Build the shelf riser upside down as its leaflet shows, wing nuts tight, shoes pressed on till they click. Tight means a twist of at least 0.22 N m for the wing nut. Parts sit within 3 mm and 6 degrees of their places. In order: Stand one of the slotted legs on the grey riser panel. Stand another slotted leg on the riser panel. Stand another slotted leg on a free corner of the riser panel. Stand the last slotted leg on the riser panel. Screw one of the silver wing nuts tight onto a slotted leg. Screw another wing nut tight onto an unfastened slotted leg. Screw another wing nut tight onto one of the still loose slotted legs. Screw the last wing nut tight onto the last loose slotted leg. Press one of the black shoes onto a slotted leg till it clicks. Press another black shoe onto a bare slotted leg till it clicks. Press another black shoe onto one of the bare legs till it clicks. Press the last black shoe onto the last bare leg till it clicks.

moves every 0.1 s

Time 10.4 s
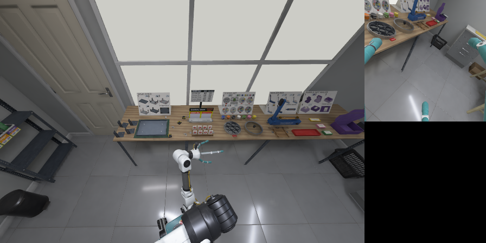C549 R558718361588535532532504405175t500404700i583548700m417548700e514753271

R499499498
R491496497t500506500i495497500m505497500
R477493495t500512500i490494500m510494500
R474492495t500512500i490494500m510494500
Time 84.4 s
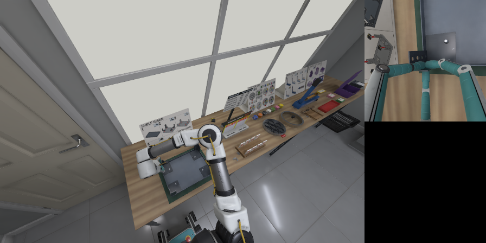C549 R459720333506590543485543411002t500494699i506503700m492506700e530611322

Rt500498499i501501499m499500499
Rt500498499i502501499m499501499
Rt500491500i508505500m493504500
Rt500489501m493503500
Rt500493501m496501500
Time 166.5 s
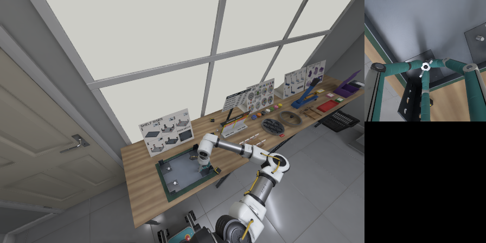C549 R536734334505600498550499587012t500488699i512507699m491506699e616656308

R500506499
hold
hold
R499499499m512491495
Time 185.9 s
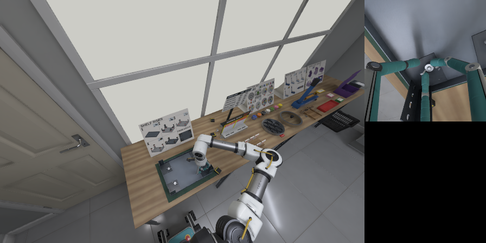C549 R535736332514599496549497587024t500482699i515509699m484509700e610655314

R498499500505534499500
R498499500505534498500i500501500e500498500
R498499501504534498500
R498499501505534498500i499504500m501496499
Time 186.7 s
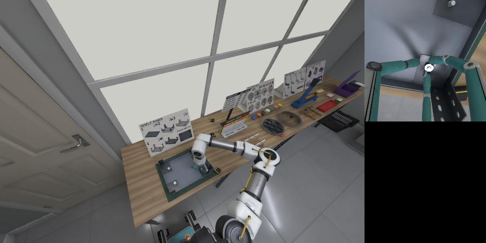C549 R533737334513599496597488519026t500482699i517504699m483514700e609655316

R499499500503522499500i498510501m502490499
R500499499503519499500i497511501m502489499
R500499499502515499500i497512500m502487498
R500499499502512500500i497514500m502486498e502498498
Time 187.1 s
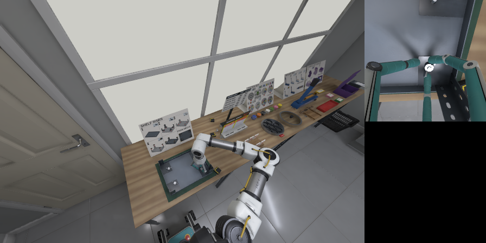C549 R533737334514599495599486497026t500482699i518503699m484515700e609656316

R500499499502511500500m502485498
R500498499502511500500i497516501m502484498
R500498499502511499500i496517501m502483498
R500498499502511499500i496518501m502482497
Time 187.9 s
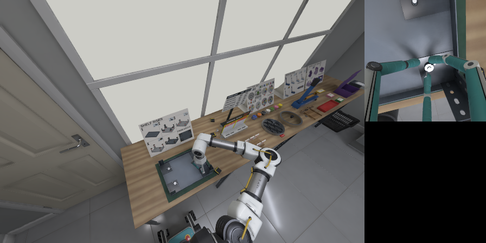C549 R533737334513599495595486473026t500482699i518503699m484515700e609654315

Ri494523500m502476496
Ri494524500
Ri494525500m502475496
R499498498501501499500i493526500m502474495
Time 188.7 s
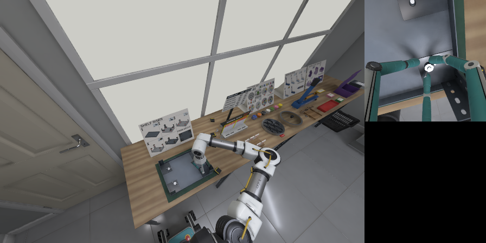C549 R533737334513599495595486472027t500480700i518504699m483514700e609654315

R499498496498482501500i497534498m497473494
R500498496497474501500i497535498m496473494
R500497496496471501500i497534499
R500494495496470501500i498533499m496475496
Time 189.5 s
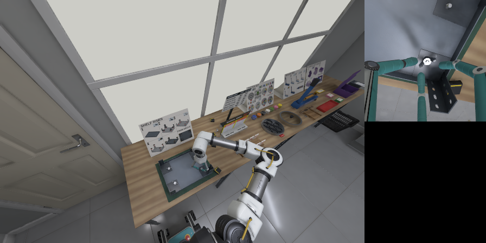C549 R534728334513599497595488528037t500477700i518526700m480505698e610653315

R520477533518507502500i501487500m500509502
R529488548525511503500i501488500m500504501
R533492554529512505500
R533495556529512505500
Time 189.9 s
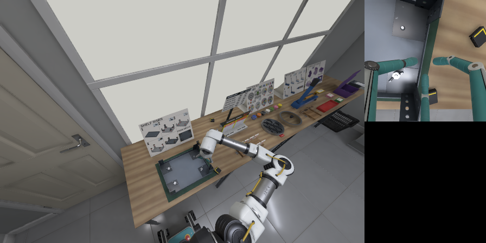C549 R542724351510597521598487513033t500477700i520512700m480511700e619654306

R533496557528512506500i500499500
R533498559524512505500
R533499560519512504500
R532501561513513502500
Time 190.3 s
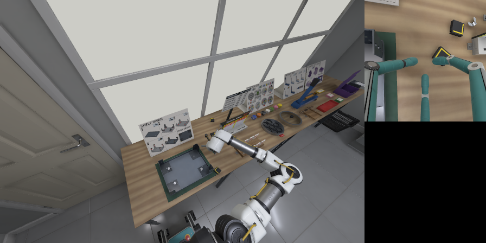C549 R556723377510587549599493493033t500477700i520511700m480511700e625658297

R531502562507514501500
R531503563502515500500
R531504564497515498500e475490532
R530506564493516496500e464486541
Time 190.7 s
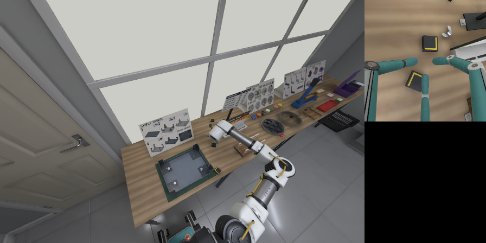C549 R566725398518586548597493476033t500477700i520511700m480511700e620657304

R530506565490517494500
R528506561490516493500
R526505557490515493500
R521504545493513494500
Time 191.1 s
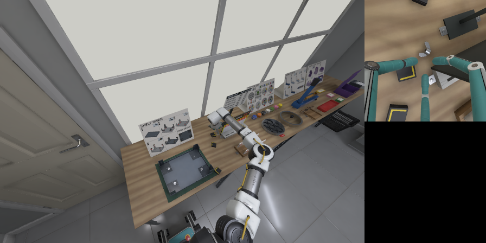C549 R580728421534590529588480457033t500477700i520511700m480511700e601652320

R511502526496508496500
R504500509
hold
hold
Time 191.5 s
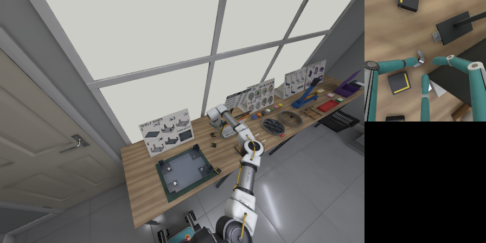C549 R582728426538589525585477453033t500477700i520511700m480511700e592652326

hold
hold
hold
R499498497
hold
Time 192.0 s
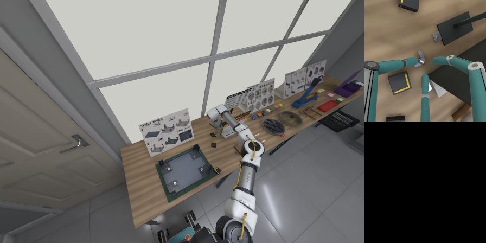C549 R582728426538589525585477454033t500477700i520511700m480511700e592652326

hold
hold
R502505500
R503511501
R504515501
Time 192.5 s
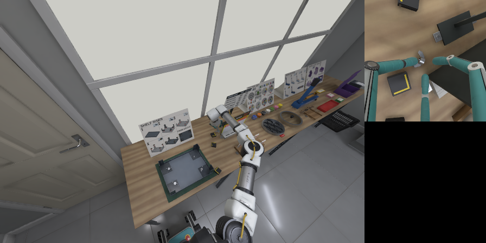C549 R583730426538589525585477454033t500477700i520511700m480511700e592653326

R503513500
R502511500
R502510500
R502511500
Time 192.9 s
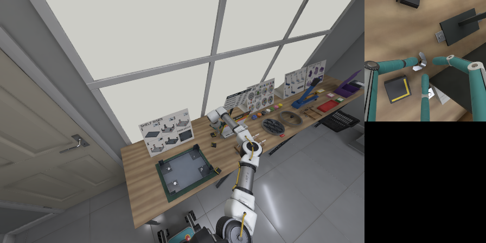C549 R584735427538589525585477454033t500477700i520511700m480511700e592655327

R502510499
R501506499
hold
hold
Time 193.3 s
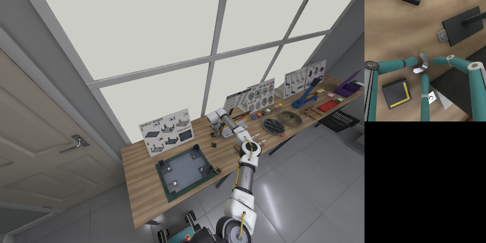C549 R585739427538589525585477453033t500477700i520511700m480511700e591656327

Rt500503500i497498500m503498500
Rt500505500i495497500m505497500
Rt500505500
Rt500505500i495497500m505497500
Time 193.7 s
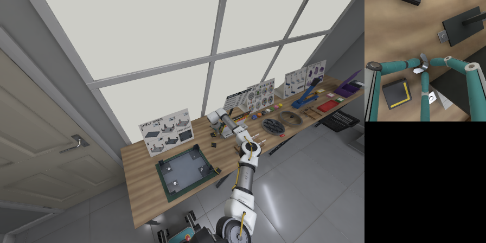C549 R585739427538589525585477454023t500482699i515509700m485509700e591656327

Rt500505500i495497500m505497500
Rt500505500i495497500m505497500
Rt500505500i495497500m505497500
Rt500501500i495497500m501500500
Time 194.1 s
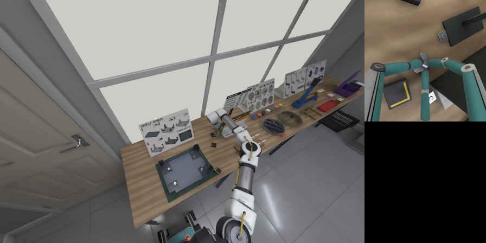C549 R585739427538589525585477454012t500487700i511506700m489506700e591656327

Rt500504499i495497498m506497498
Rt500508497i490494495m511494495
R499497498t500506497i493496496m508495496
R498492497m505495497
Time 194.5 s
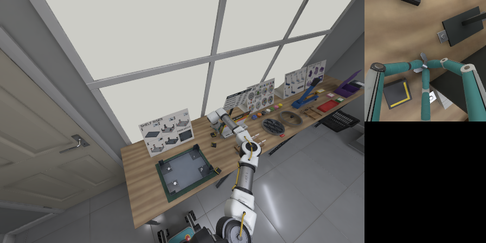C549 R585738427538589525585477454008t500488699i509505699m492506699e591656327

R497485497
R496481496t500504499i497498499m504495498
R496480496t500504499i500500501m505494498
R497486496
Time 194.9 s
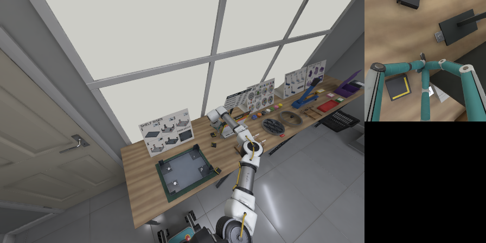C549 R583733426538589525586477454004t500490698i505503697m493505699e592654326

Rt500505499i500499500m505493498
Ri499498499m506493497
Ri496497498m507495497
hold
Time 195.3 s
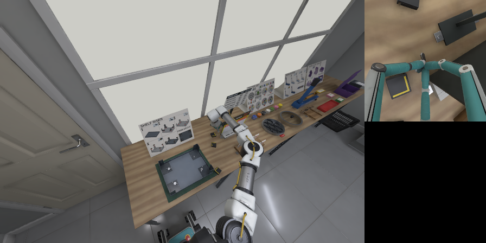C549 R583732426538589525586477454003t500490698i504503697m493505699e593654326

R498497495m508495496
R489495476500505501500t500505498i496497498
R480493455500509501500
R473492440500512501500i495497498
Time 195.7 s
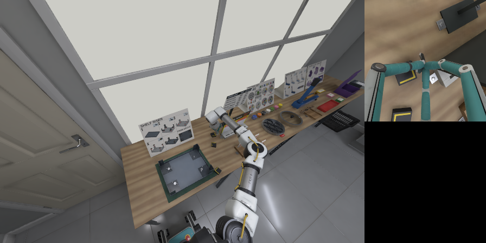C549 R580731419538589524583478449002t500491698i504502697m493505699e596653324

R471493435500513500500t500505498m508494496e517494488
R470496434499514500500
R470498434499514500500t500505499
R471500434499514500500
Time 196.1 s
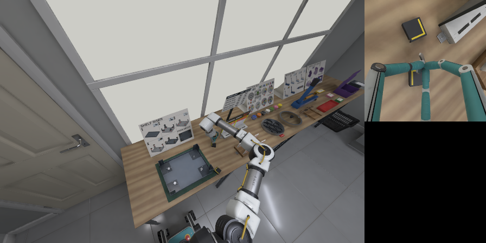C549 R568730393542589517573479435002t500491698i504502697m493505699e602652320

R471503435499513500500
R473508440499513499500
R477512448499511499500
R485514466499508500500
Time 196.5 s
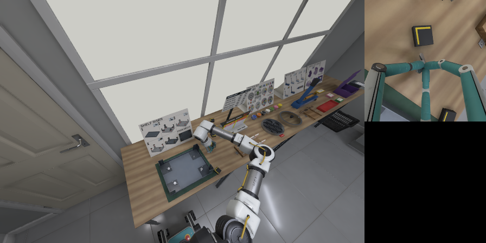C549 R560733373544589511562478425002t500491698i504502697m493505699e603653320

R493514483499504500500
R498511495
R499508499t500504499i496498499m506495497
Rt500501499i499499499m502498499
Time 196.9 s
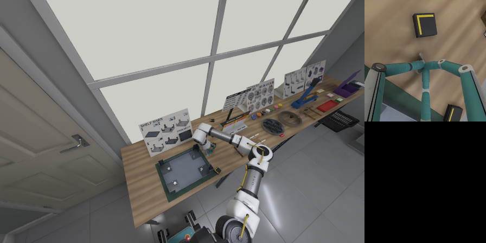C549 R559738370545589509561477424002t500491698i504502697m493505699e603655320

Rt500499500i501500500m499500500
Rt500499500i502501500m499501500
Rt500498500i502501500m498501500
Rt500497500i503502500m497501500
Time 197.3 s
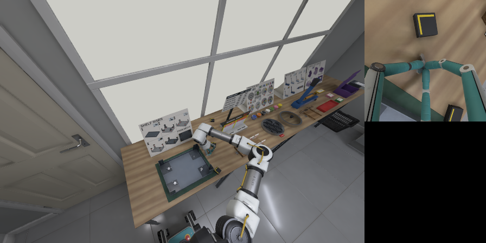C549 R559738370545589509561477424005t500489698i505503697m492506699e602655320

Rt500494500i507504500m494503500
Rt500490501i512507502m490505501
Rt500491501i511506502
Rt500494501
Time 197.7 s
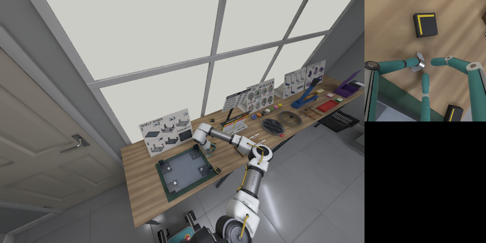C549 R559738370545589509561477424028t500479699i517509699m483511700e602655320

Rt500499501i503502501
hold
R499498498m499500500
R498493498
R497487498
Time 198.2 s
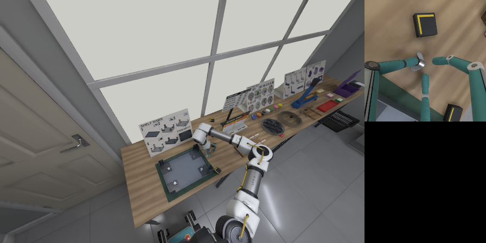C549 R559737370545589509561477424032t500477700i519511700m481512700e602655320

R496481498
R495477497
R494474497e497489501
R493474498e497489501
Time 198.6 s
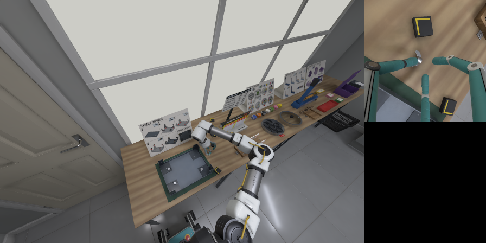C549 R557729370544589509561478424032t500477700i519511700m481512700e602652320

R495481498e498494501
hold
hold
hold
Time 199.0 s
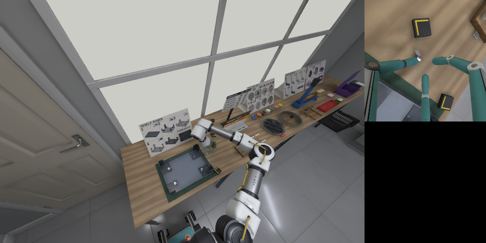C549 R556725369544589509561478424032t500477700i519511700m481512700e602650320

R500498499
hold
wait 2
R500499500
hold
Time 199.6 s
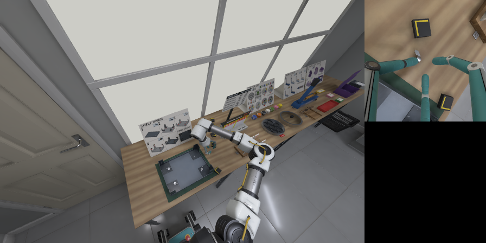C549 R556725370545589509561477424032t500477700i519511700m481512700e602650320

hold
hold
R504505499498502511500t500498500i502501500m498501500
R509511500497503522500
R515516500496504530500
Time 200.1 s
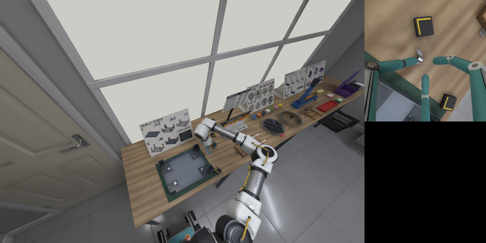C549 R557727370538592507561480423035t500476700i520512700m479512700e608652317

R515516501496504530500
R511517501496504524500
R507517500497503517500
R503517499499502510500
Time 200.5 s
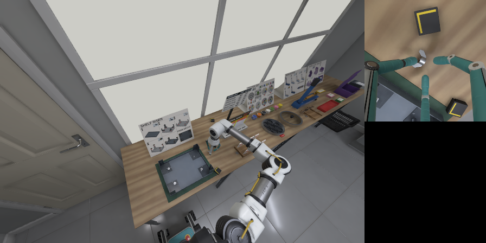C549 R559735370504600500561498421036t500476700i521512700m479513700e618657306

R501515498
R501508496
R502501494
R503495493
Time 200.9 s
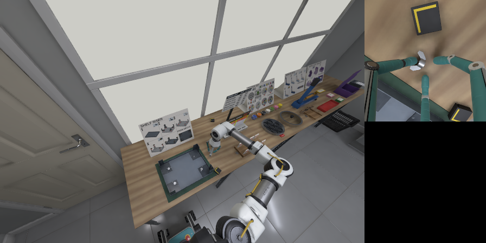C549 R560739369500600500560500420036t500476700i521512700m479513700e620659303

R504493493
R504493494
R504494494
R504495493
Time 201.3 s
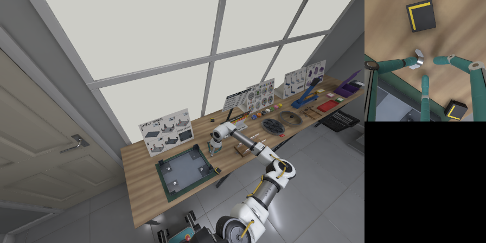C549 R561737367500600500560500420036t500475700i521512700m479513700e622659302

R505496491
R505498491
R505499491
R504499492
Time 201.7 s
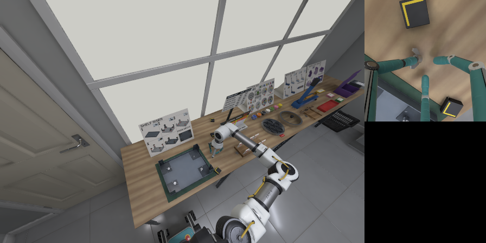C549 R563737365500600500560500420036t500475700i521512700m479513700e624659299

R503499493
R499497499
R495496505
R491494509
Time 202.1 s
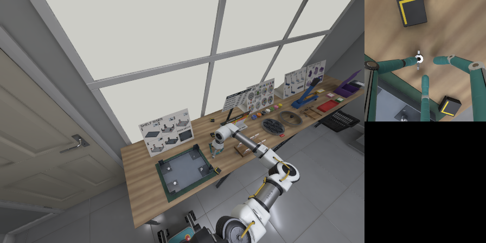C549 R563737364500600500560500420036t500475700i521512700m479513700e624659299

R491494510
hold
R497497502
hold
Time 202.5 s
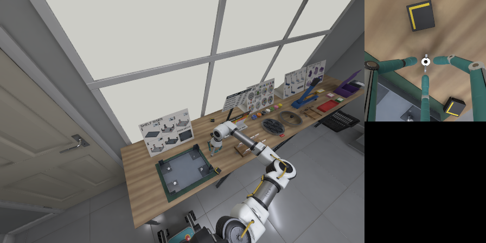C549 R561735367500600500560500420036t500475700i521512700m479513700e622659302

R499498499
hold
R499499499500498500500
R500500500500489500500
R501501500500480500500
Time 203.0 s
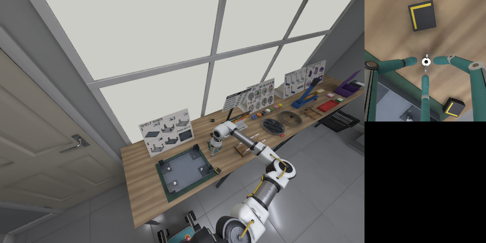C549 R561735368500600500562500421036t500475700i521512700m479513700e622659302

R501502500500476500500
R501502500500476500500
R500502500500479500500
R500503500500481499500
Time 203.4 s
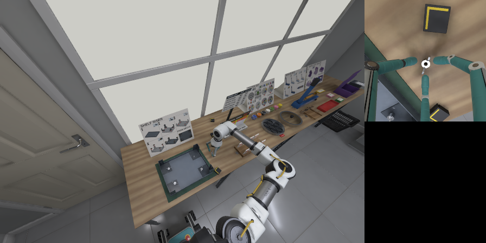C549 R561737368500600500583500445036t500475700i521512700m479513700e622659302

R500507499500487499500e499498502
R500510499500492500500t500504500i497498500m503498500
R500507499t500506500i495497500m505497500
Rt500506500m505497500
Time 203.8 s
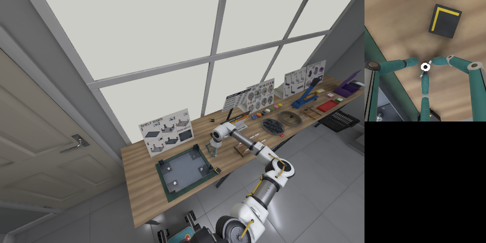C549 R562740368500600499590500456030t500479700i519511700m481511700e621659303

R499500499t500506500i495497500m505497500
Rt500506500i495497500m505497500
Rt500506500i495497500m505497500
Rt500506500i495497500m505497500
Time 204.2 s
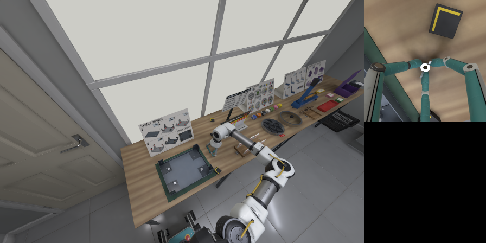C549 R561741369500600499590500456017t500486700i513508700m487508700e621659303

Rt500501499i499500499m505496499
Rm506496499
Rt500507498i494496498m505496498
Rt500512497i488492496m508495496
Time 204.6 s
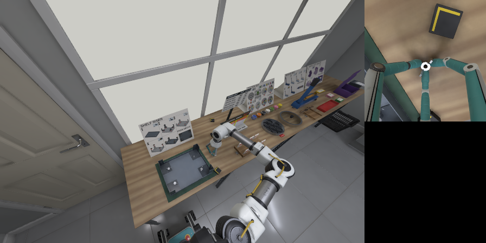C549 R561741368500600499590500456014t500487700i513508700m490506700e621659303

Rt500512497i487491496m508495496
R500497498i488490495m509495496
R500492498
R500486499
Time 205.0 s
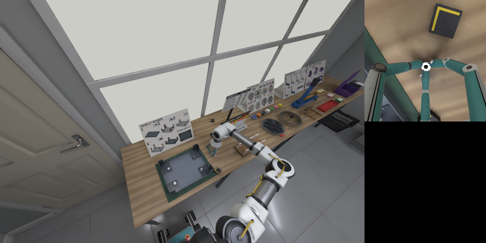C549 R562740368500600499590500456012t500488700i512508700m490506699e621659302

R499482499
R499481499
R499487499i488489495m510495497
Rm510495496
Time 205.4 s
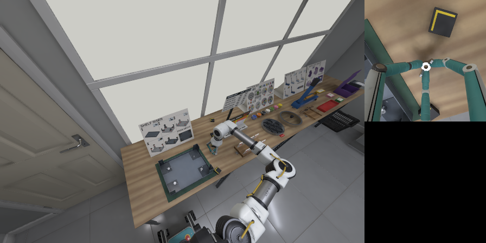C549 R561734369500600500590500456012t500488700i512508700m490506699e621658302

Rt500511496
hold
Rm510494496
R498496498501501500500i487488494
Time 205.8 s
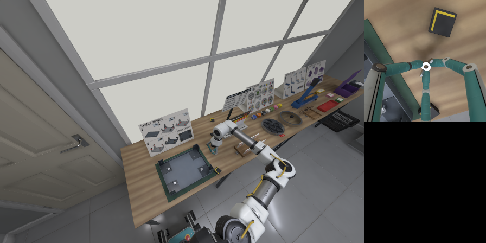C549 R561734369500600499590500456012t500489700i513508700m491507699e621658302

R492489496505507500500t500512496i486488494m511494496
R483480493509514500500
R475477490513522502500
R469478488515526503500i485488494m511493496
